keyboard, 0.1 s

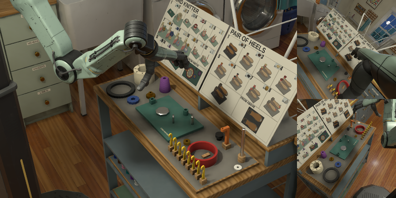R -1 877 1407, 0 100 0, 68 0 74, 115, tips 20 -44 126, 27 154 126, 5 155 127, -16 155 124. Base. Camera 1202, -3 56 83, 100 5 0

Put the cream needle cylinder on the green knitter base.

> a2 f6 w13 q1 thumb 0 3 4 index 0 -4 3 middle 0 -4 3 ring 0 -4 3
